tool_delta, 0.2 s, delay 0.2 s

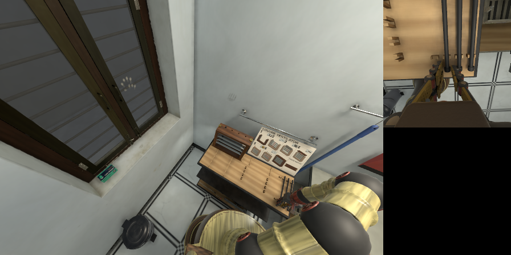R 665 1112 167, 0 100 -1, 83 0 -56, 21. Base. Camera 1158, 0 77 64, 100 0 0

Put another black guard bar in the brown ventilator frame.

R500500503500500500501 B500500500
